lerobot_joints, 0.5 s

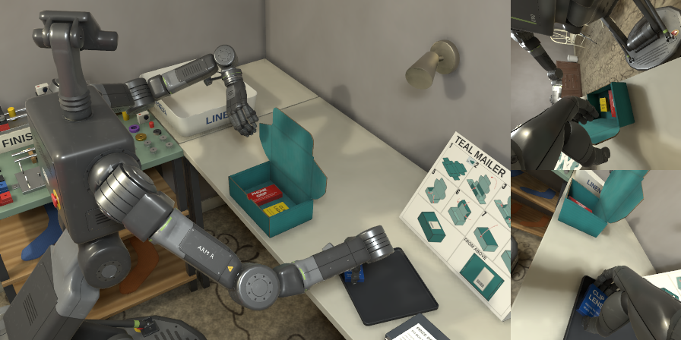R joints 41 37 -19 59 76 -79 -71, 539 -350 771, 0 0 -100, 44 90 1, 55, tips 16 13 124, 21 84 125, 4 82 125, -13 80 122, -28 80 110. L joints 58 34 -36 75 96 -95 -124, 544 178 936, 46 -40 -79, 75 65 11, 58, tips 15 -10 124, 21 -84 125, 4 -84 125, -13 -84 122, -27 -86 110. Torso joints 285. Base. Camera -191 -1135 1894, 39 69 -60, 86 -51 -2
{"right_j1.pos": 41.0, "right_j2.pos": 36.8, "right_j3.pos": -19.5, "right_j4.pos": 59.0, "right_j5.pos": 75.6, "right_j6.pos": -79.1, "right_j7.pos": -71.0, "right_grip.pos": 57, "right_thumb_x.pos": 15.8, "right_thumb_y.pos": 12.7, "right_thumb_z.pos": 124.3, "right_index_x.pos": 20.5, "right_index_y.pos": 83.6, "right_index_z.pos": 125.0, "right_middle_x.pos": 3.8, "right_middle_y.pos": 81.6, "right_middle_z.pos": 125.3, "right_ring_x.pos": -12.6, "right_ring_y.pos": 80.2, "right_ring_z.pos": 122.0, "right_little_x.pos": -27.9, "right_little_y.pos": 80.1, "right_little_z.pos": 109.6, "left_j1.pos": 58.3, "left_j2.pos": 34.3, "left_j3.pos": -36.1, "left_j4.pos": 74.6, "left_j5.pos": 96.4, "left_j6.pos": -94.8, "left_j7.pos": -124.3, "left_grip.pos": 61, "left_thumb_x.pos": 14.8, "left_thumb_y.pos": -10.4, "left_thumb_z.pos": 124.5, "left_index_x.pos": 20.9, "left_index_y.pos": -83.5, "left_index_z.pos": 125.1, "left_middle_x.pos": 4.0, "left_middle_y.pos": -83.7, "left_middle_z.pos": 125.3, "left_ring_x.pos": -13.0, "left_ring_y.pos": -84.4, "left_ring_z.pos": 121.8, "left_little_x.pos": -27.1, "left_little_y.pos": -85.6, "left_little_z.pos": 109.6, "t1.pos": 285.5, "forward.pos": 0.0, "left.pos": 0.0, "turn_left.pos": 0.0}

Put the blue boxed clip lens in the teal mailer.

{"right_j1.pos": 42.5, "right_j2.pos": 38.8, "right_j3.pos": -19.6, "right_j4.pos": 70.2, "right_j5.pos": 75.9, "right_j6.pos": -85.1, "right_j7.pos": -61.8, "right_grip.pos": 42, "right_thumb_x.pos": 15.0, "right_thumb_y.pos": 27.2, "right_thumb_z.pos": 122.3, "right_index_x.pos": 20.4, "right_index_y.pos": 79.6, "right_index_z.pos": 125.1, "right_middle_x.pos": 4.4, "right_middle_y.pos": 74.1, "right_middle_z.pos": 124.3, "right_ring_x.pos": -11.9, "right_ring_y.pos": 77.1, "right_ring_z.pos": 121.8, "right_little_x.pos": -27.7, "right_little_y.pos": 78.5, "right_little_z.pos": 109.5, "left_j1.pos": 58.2, "left_j2.pos": 34.4, "left_j3.pos": -36.0, "left_j4.pos": 74.8, "left_j5.pos": 96.4, "left_j6.pos": -94.7, "left_j7.pos": -124.2, "left_grip.pos": 61, "left_thumb_x.pos": 14.8, "left_thumb_y.pos": -10.2, "left_thumb_z.pos": 124.5, "left_index_x.pos": 20.9, "left_index_y.pos": -83.3, "left_index_z.pos": 125.1, "left_middle_x.pos": 3.9, "left_middle_y.pos": -83.8, "left_middle_z.pos": 125.2, "left_ring_x.pos": -13.0, "left_ring_y.pos": -84.3, "left_ring_z.pos": 121.8, "left_little_x.pos": -27.2, "left_little_y.pos": -85.6, "left_little_z.pos": 109.6, "t1.pos": 285.6, "forward.pos": 0.1, "left.pos": 0.1, "turn_left.pos": 0.0}
